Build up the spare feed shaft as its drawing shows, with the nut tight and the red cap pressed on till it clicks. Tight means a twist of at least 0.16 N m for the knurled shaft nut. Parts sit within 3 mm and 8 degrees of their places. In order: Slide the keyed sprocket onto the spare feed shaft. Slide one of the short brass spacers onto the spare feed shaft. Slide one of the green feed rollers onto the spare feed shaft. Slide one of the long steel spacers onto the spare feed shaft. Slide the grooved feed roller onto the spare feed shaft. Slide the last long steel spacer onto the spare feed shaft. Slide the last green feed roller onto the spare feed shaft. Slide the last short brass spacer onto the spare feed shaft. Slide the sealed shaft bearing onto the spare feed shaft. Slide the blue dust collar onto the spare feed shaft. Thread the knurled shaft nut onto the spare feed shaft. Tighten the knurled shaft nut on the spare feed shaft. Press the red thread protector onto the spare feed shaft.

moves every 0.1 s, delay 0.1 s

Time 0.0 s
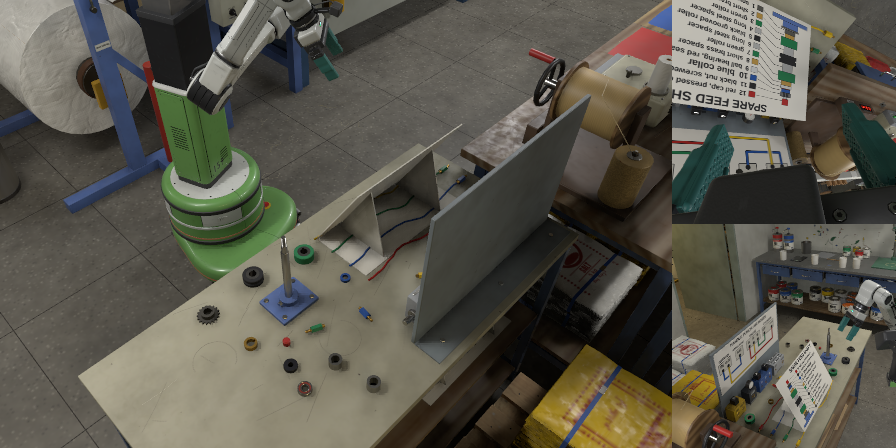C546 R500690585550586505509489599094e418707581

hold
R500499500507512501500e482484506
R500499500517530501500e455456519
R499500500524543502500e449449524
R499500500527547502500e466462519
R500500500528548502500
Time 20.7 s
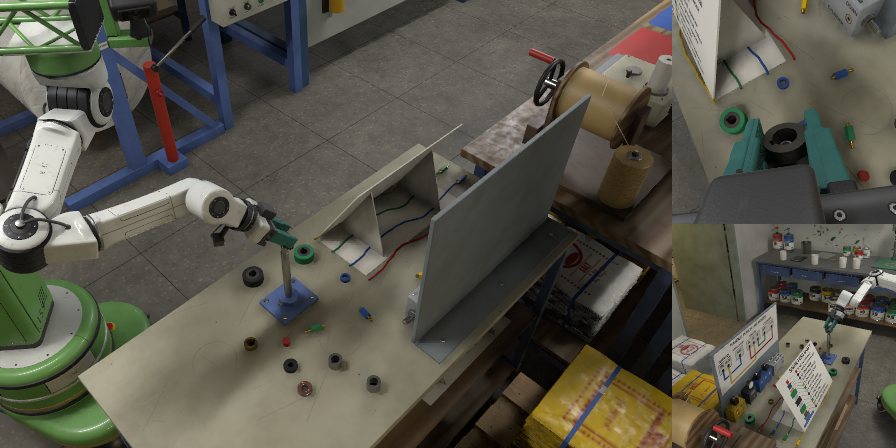C546 R473743487563572529542499409034e358693435

hold
R500510500e508496499
R500504501
R500497501
R500490502
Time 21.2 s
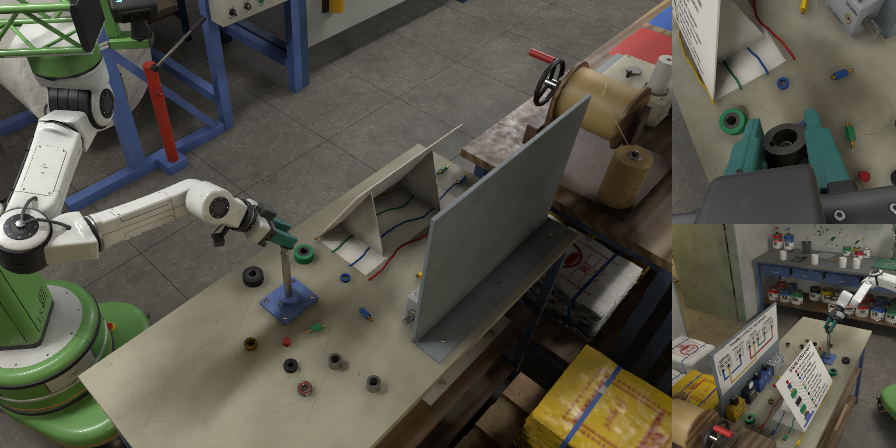C546 R473743487562573528541500409034e359691435

R500483502
R498479500500499500500
R490477496500499499500
R479478491501499498500
R466487485502498496500e453482503
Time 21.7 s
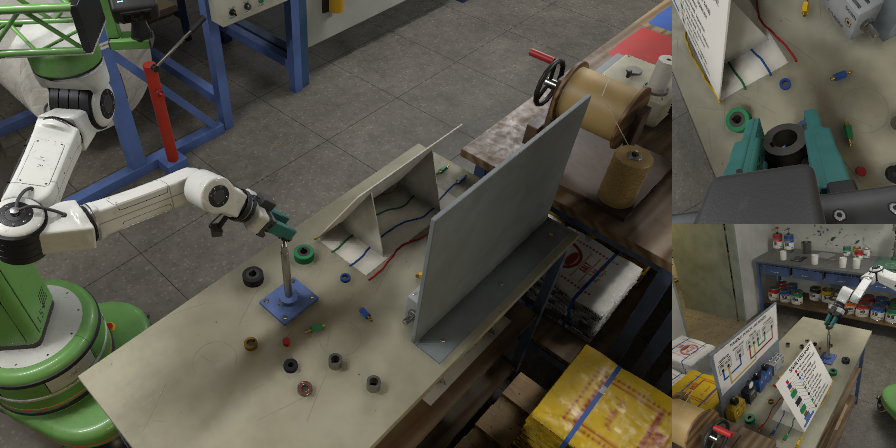C546 R471734487562573529542500409034e355681434

R458501481502497495500
R459519482502497495500
R465533486503497496500
R471542489503497496500
R475546490502497496500
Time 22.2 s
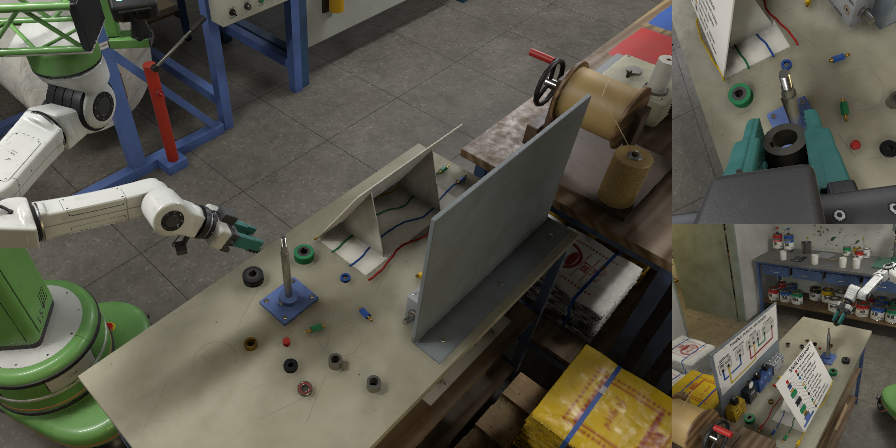C546 R452742478566567535547500412034e330684439

R479548492502497497500
R483548493502497497500
R489548495501498498500
R493548498501498498500
R497548500501498498500
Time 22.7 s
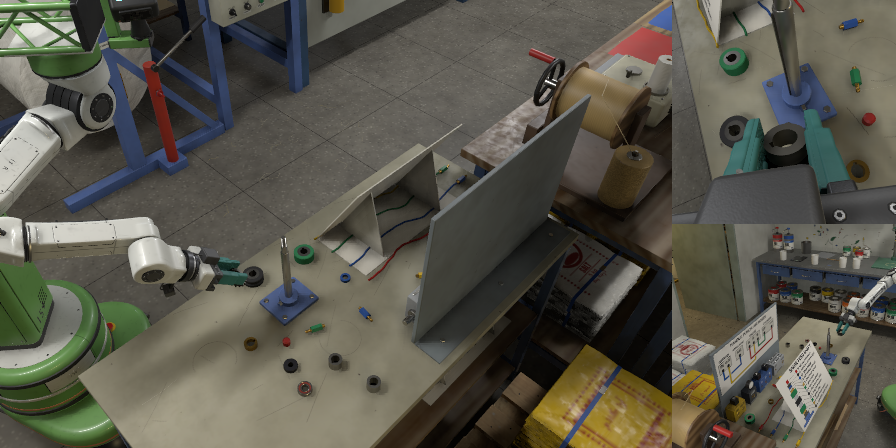C546 R443767475568562540551500414034e327694442

R499548499501498498500e513525500
R499547499501498498500e507536506
R499543501501498498500e502541511
R500534501501499499500e501534511
R500524500501499499500e501524509
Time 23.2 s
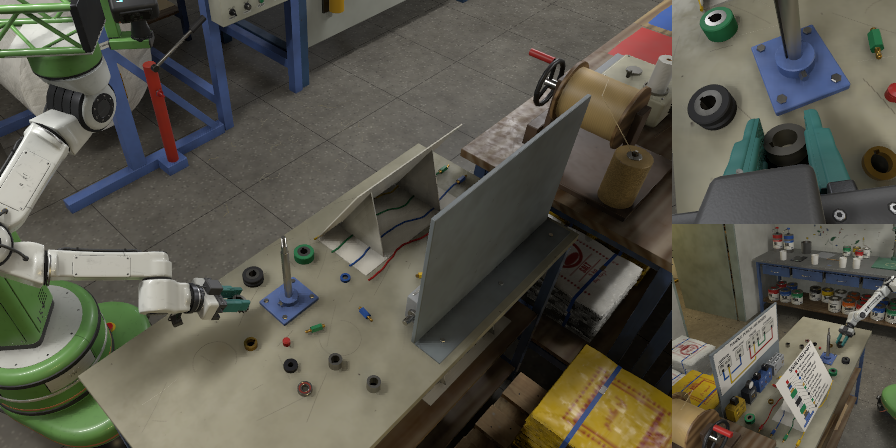C546 R443791475569558544554500416034e331711445

R500512499e501513505
Re500503501
R500500500
hold
hold
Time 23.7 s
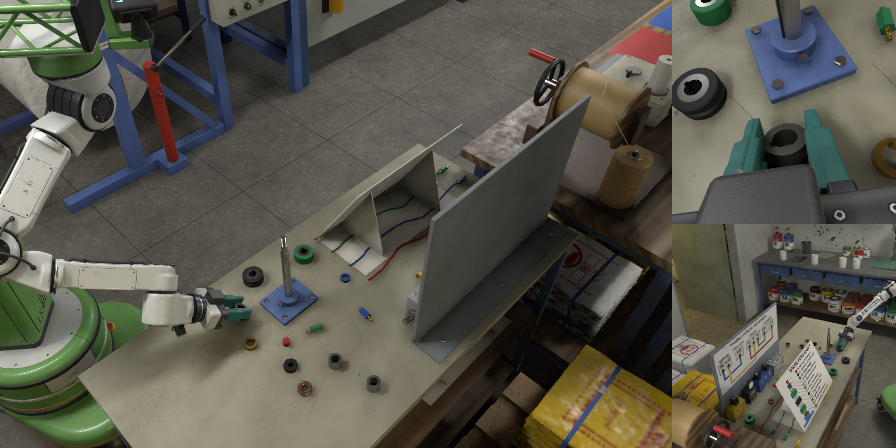C546 R443795475569557545554500416034e331714446

R500500500500500500507
R500503500
R499505500
R498505499
R497504498
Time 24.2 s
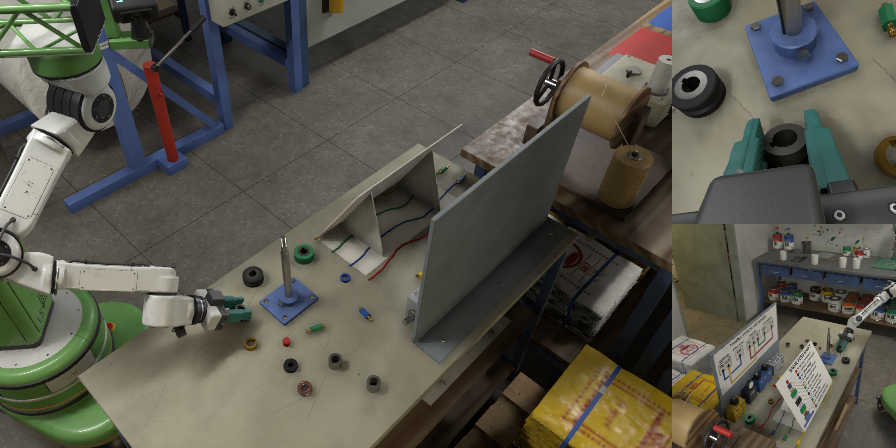C546 R443797475569557545554500416034e331715447

R497503498
R497504498
R499502499
hold
hold
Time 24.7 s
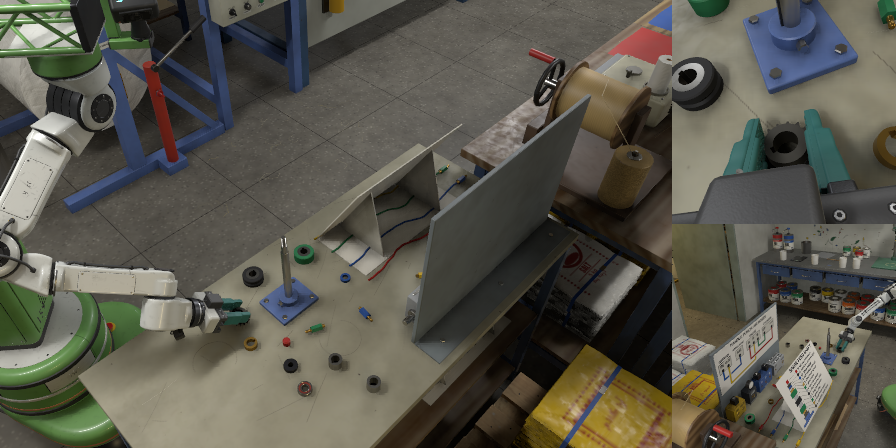C546 R442798474569557545554500416035e330717448

hold
R500500500500500500521
hold
hold
hold
hold
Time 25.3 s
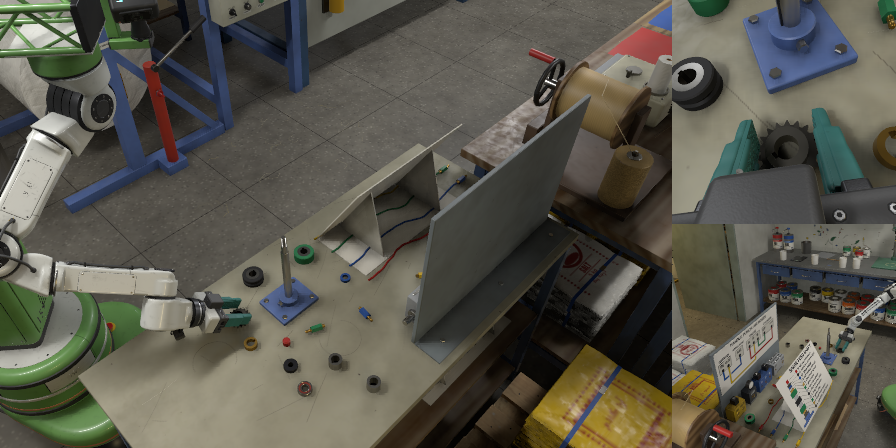C546 R442798474569557545554500416055e330717448

hold
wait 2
R499501500498501504500e505491494
R498502500496503507500e504490494
R498501501494504510500
R498501500493504510500
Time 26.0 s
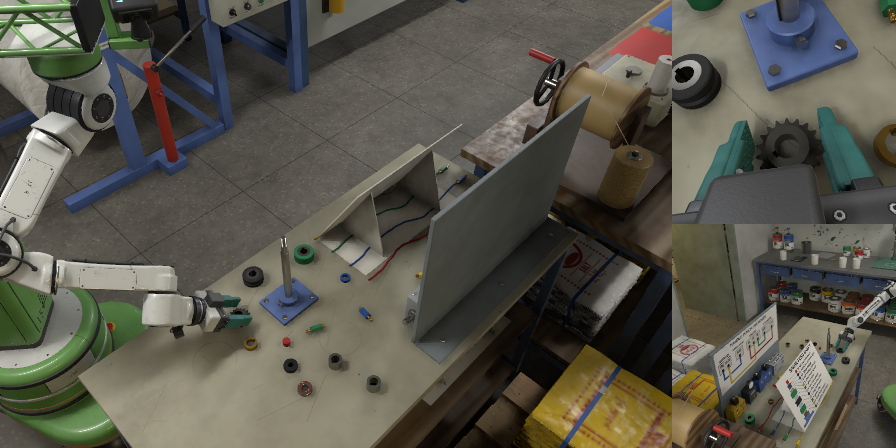C546 R441799474566563541552501415056e331714446

R499501499494504509500
R499501498496504507500
hold
R500500500499501501500
hold
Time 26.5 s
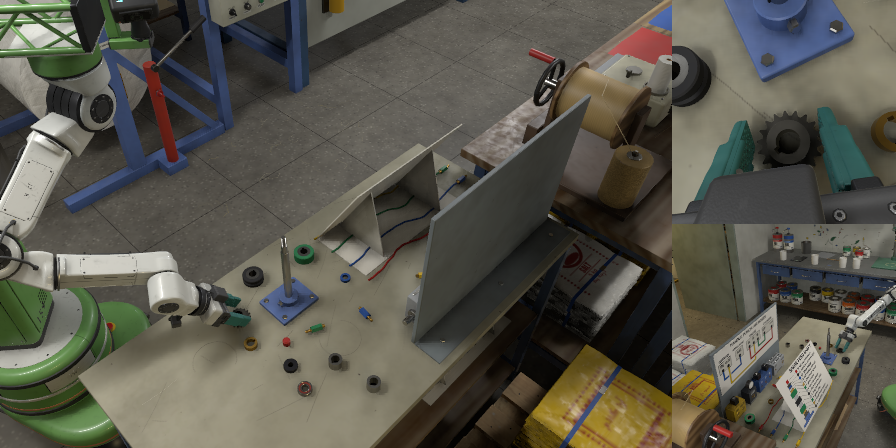C546 R441799474560573533548500412056e328720450

R500500500500500500460
R499500500500500500460
R499501500500500500460
hold
R500500500500500500460
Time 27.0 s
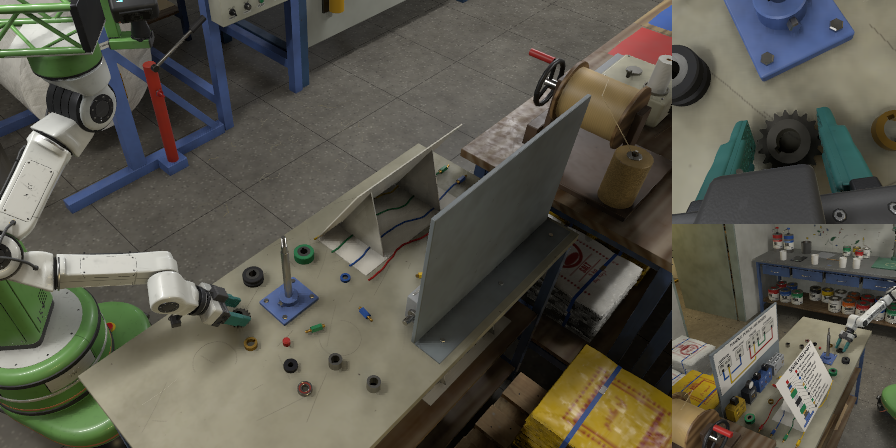C546 R441800474560574532547500412045e328720451

R500499500500500500460
hold
hold
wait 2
R501487500
R502473500
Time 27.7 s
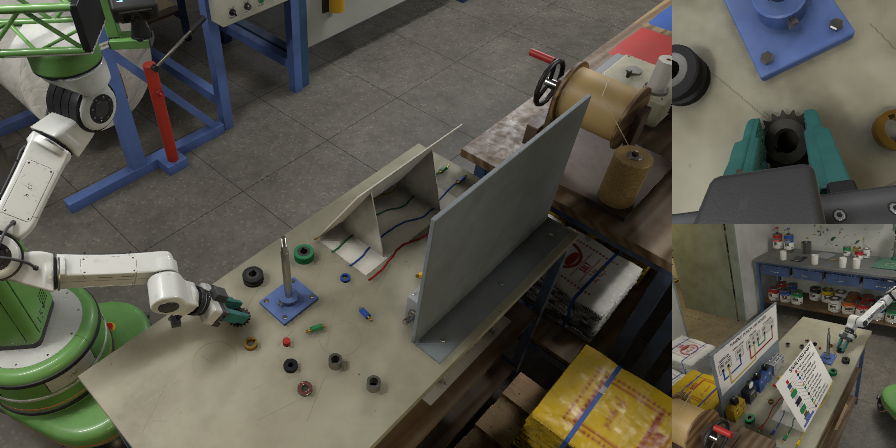C546 R441799474560574532547500412034e327720450

R503460501500501500500
R505452502500503500500
R507447503500504500500
R508445503500504500500
R510445503500505499500
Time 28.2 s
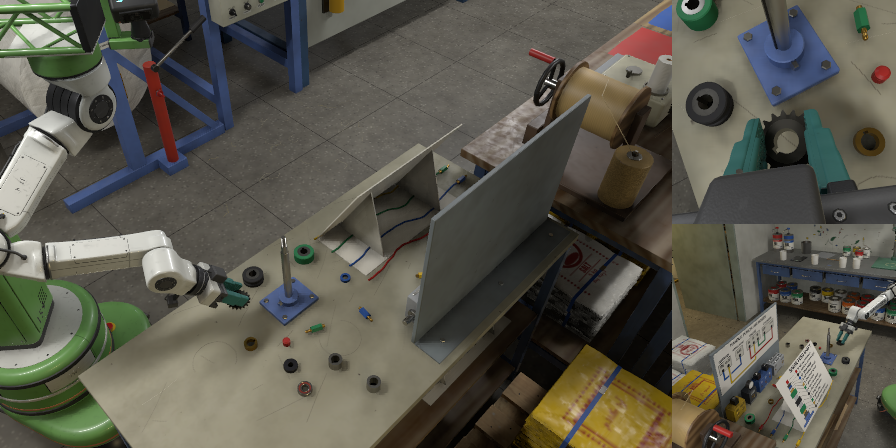C546 R443776475561574529543500410034e325711448

R511445504500505499500
R511446505500505500500
R512446505500505500500
R515447505500506500500
R519449507501506500500
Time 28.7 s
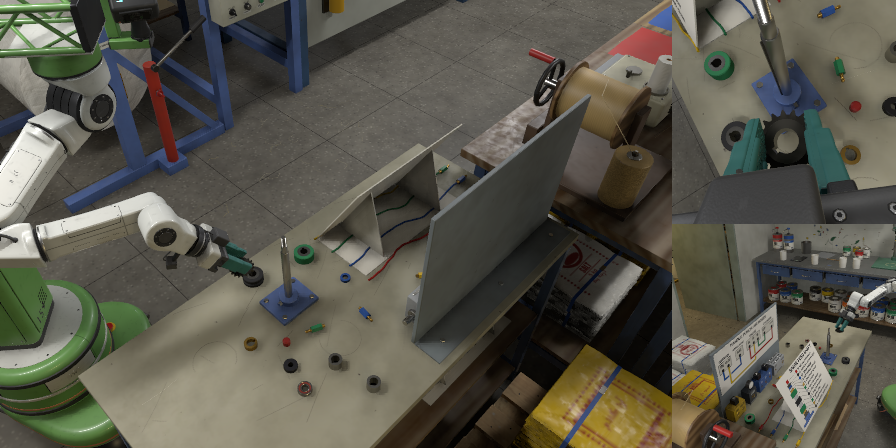C546 R449748477563574523535500406034e329702443

R529460512500506499500
R538471516500506499500
R541478518500506499500
R538481515500505500500e552496492
R527493511500504500500e535500496
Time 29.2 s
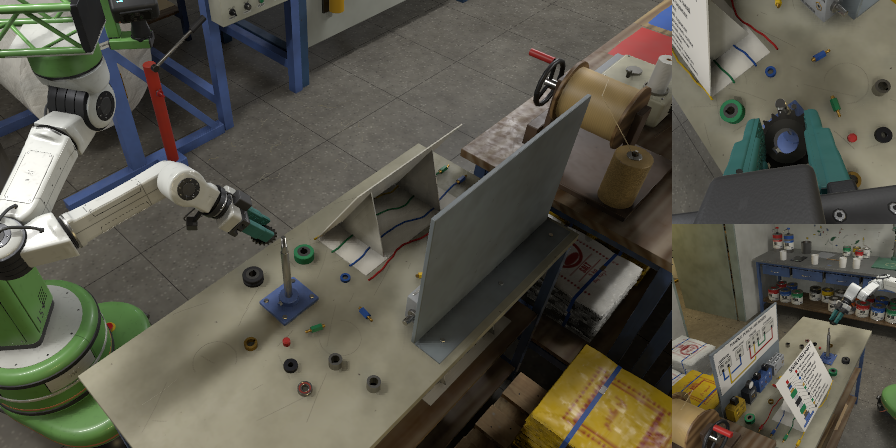C546 R466731484565574517525500403034e353699437

R516505506e519506500
R506508503500501499500
hold
hold
hold
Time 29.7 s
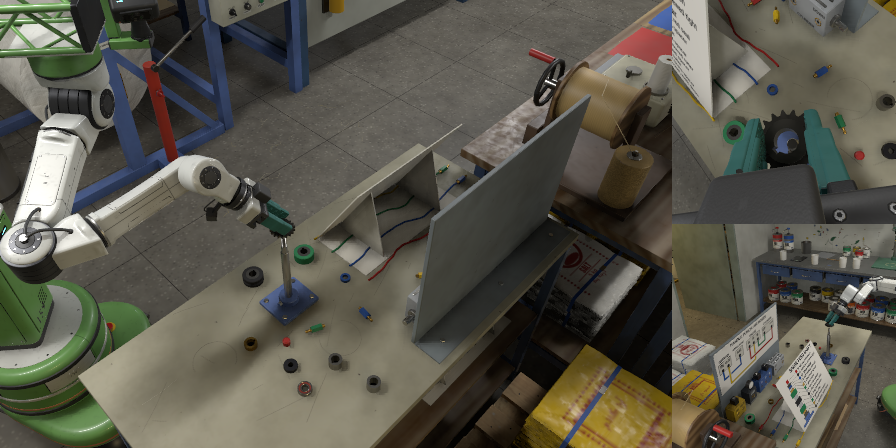C546 R472732486566573515522500402034e358702437

R499500500
hold
R499500499
hold
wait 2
R500510500500501500500
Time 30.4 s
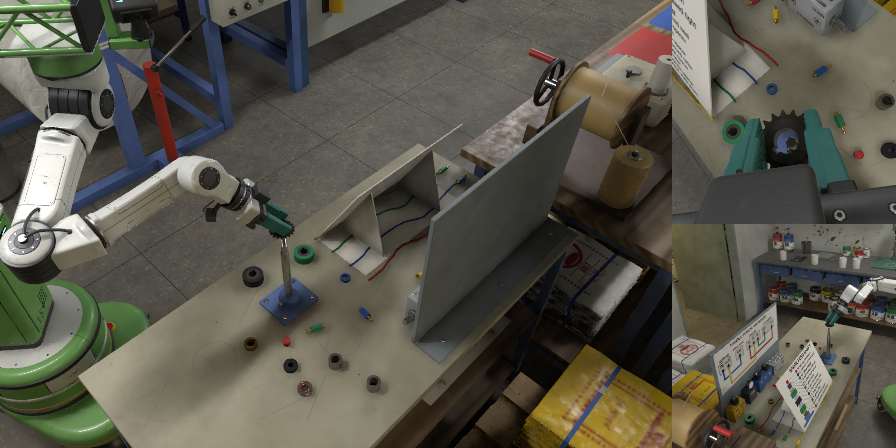C546 R471732486566574515522500402034e358702437

R501521500
R501528500
R500528500
R499525500
R500520500e497512505
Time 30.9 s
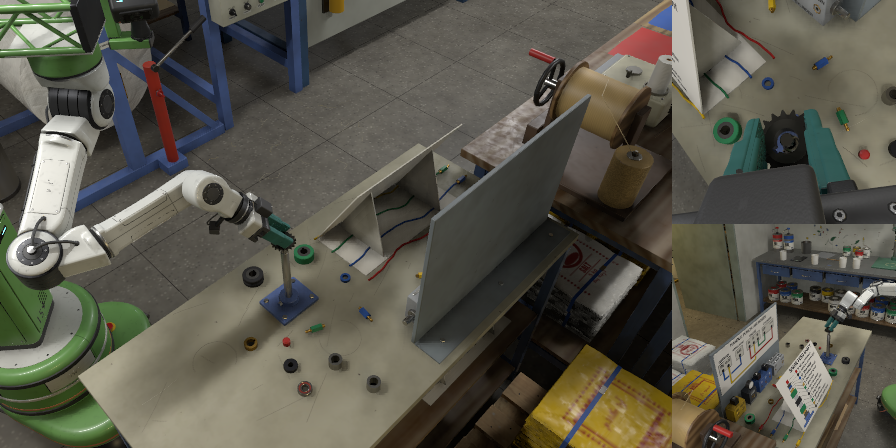C546 R472745486566574514521500402034e356712440

R500511500
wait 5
R500499500
hold
hold
hold
R500500500
R500502500
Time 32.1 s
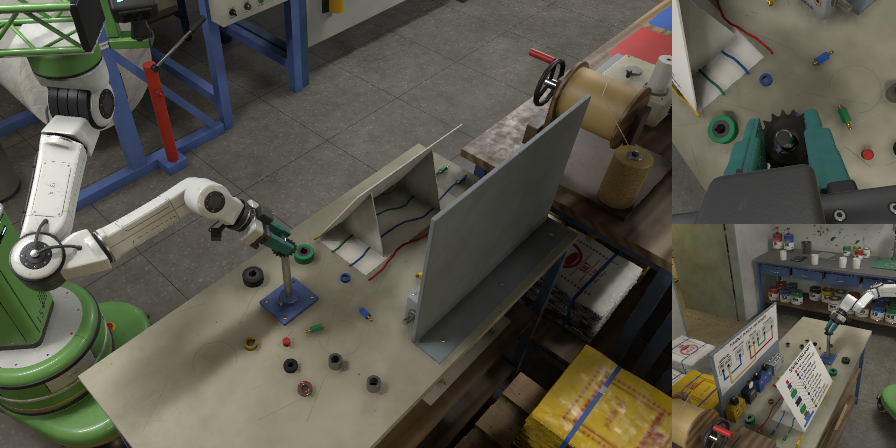C546 R472748486566574514521500402034e356713441

R500504500
R499505500
R499505500
R500505500
R500505500
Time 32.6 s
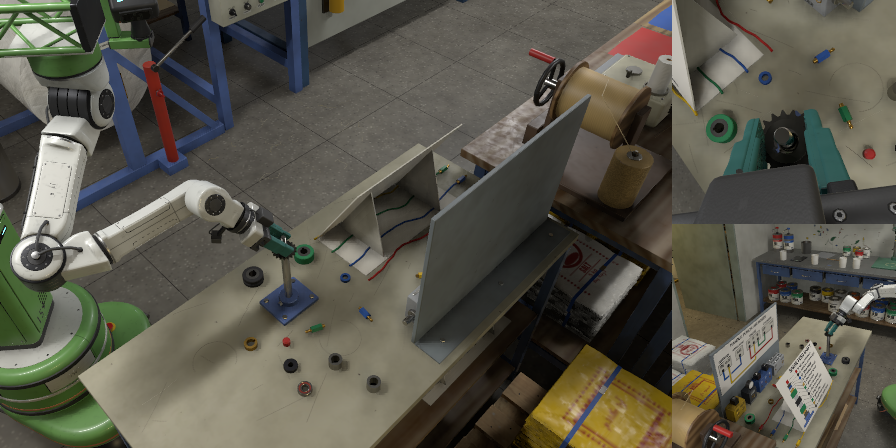C546 R472751486566574514521500402034e356715442

R500506500
R499506500
R500505500
hold
hold
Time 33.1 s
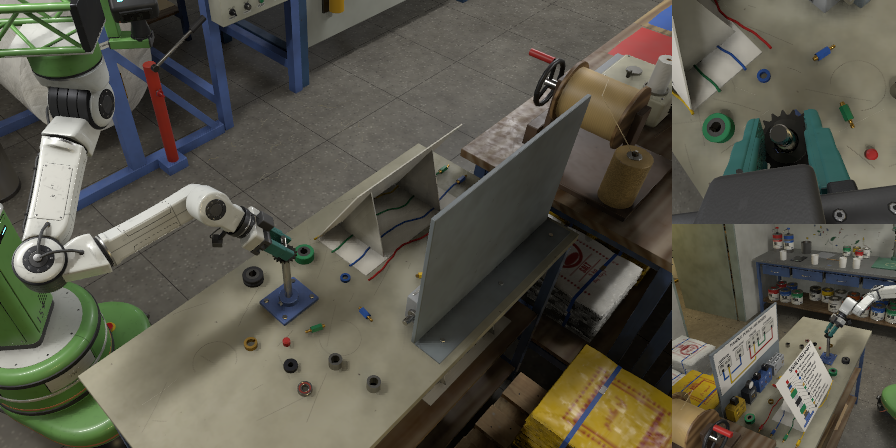C546 R472754486566574514521500402034e355717443

hold
R499507500
R499516500
R500521500
R500520500
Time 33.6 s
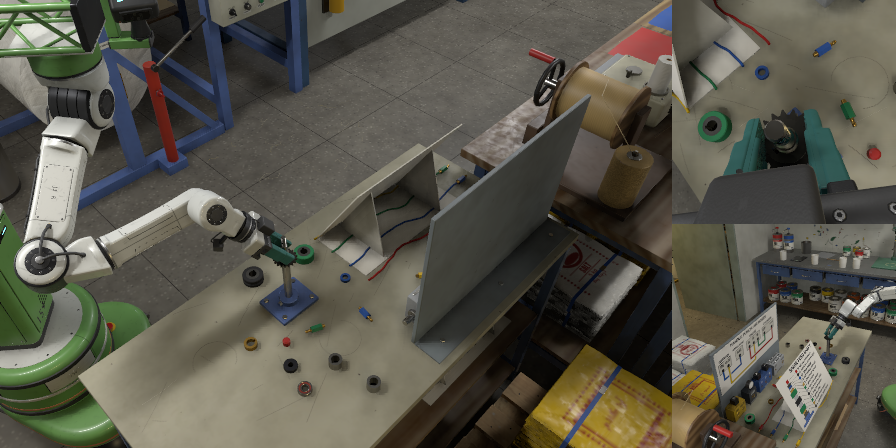C546 R472759486566574514521500402034e354721445

R500520500
R500521500
R499521500
R499520500e498510506
R500520500e499509505
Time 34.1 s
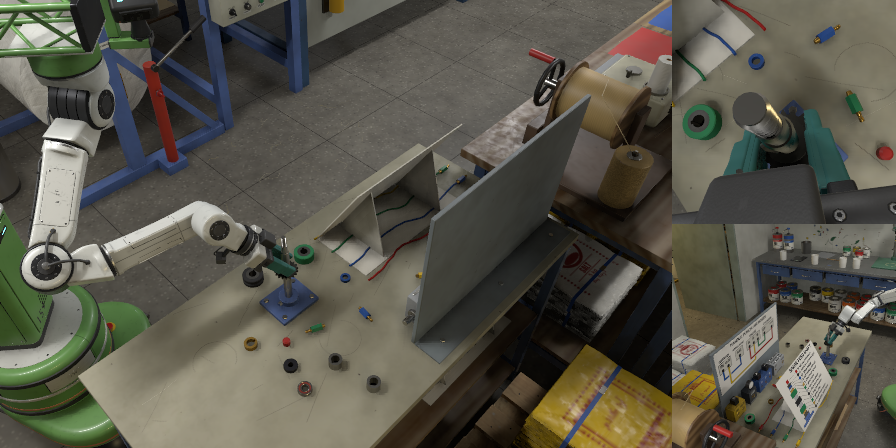C546 R472770486566574514521500402034e353727448

R500520500e499510506
R499520500e498510507
R500520500e498510508
R500521500e498510508
R499521500e498510507
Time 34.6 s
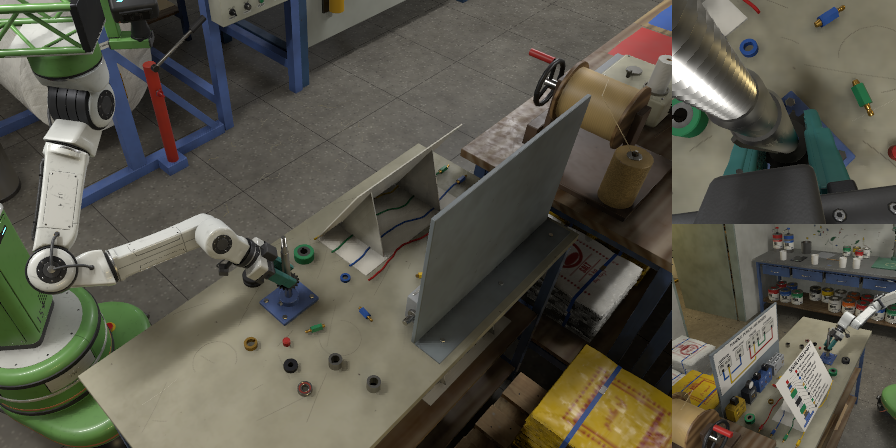C546 R472781486566574514521500402034e352732452

R499520500
R500519500
R500518500
R500516500500500500516
R500510500
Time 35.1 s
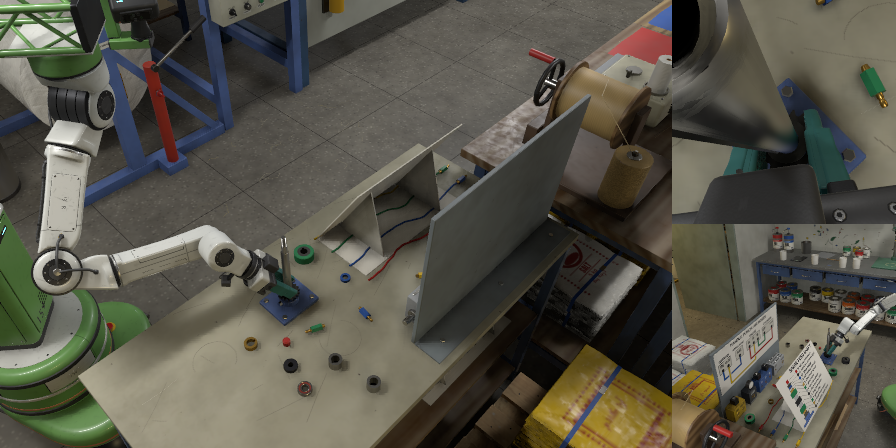C546 R472791486566574514521500402034e352737455

R499504500
R499501500
hold
hold
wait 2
R489495497500501500503
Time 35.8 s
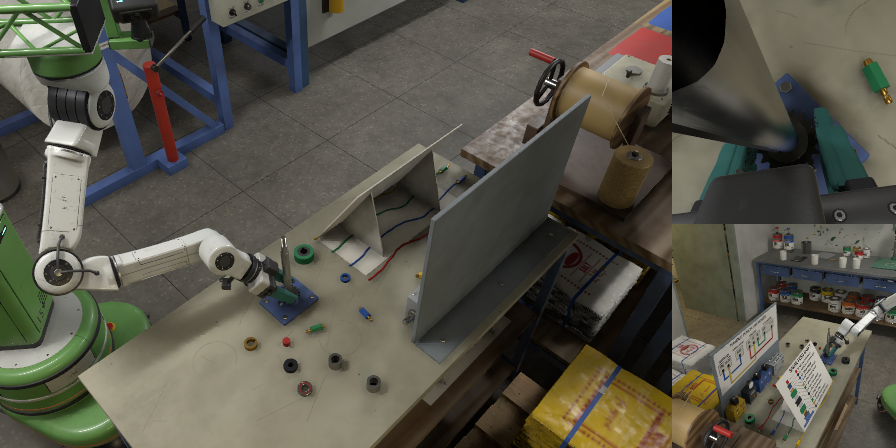C546 R472792486566574514521500402050e351738456

R477491492500502500500
R471488481500507500500
R475488473500513500500
R489492469500517500500
R503496468500518500500
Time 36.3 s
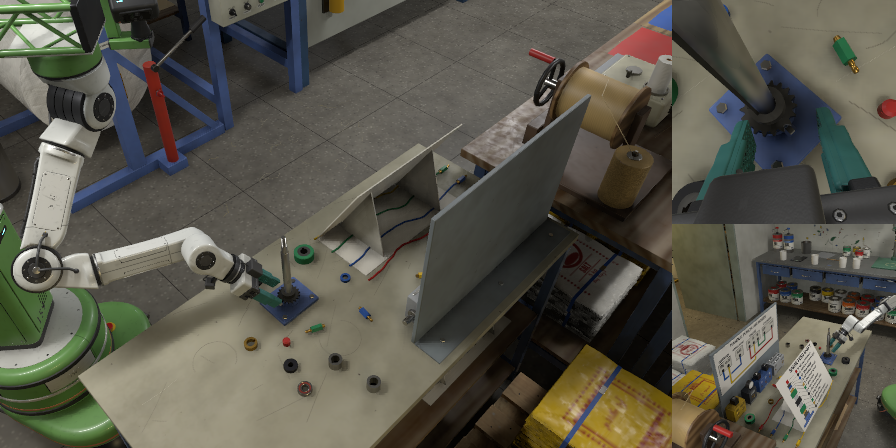C546 R461787477568573505508500400053e338738459

R509500468500519501500
R508500470500520501500
R501501471500520500500
R492502474500520500500
R482502481499520500500
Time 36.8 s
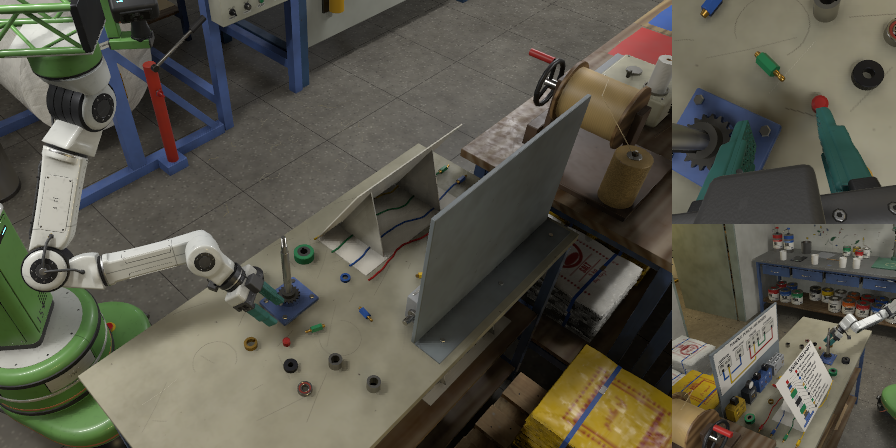C546 R463787462565574483474501403053e340748468

R475501490499520500500
R471500497500520500500
R469501500500519500500
R470503502500518500500
R474505502500517500500
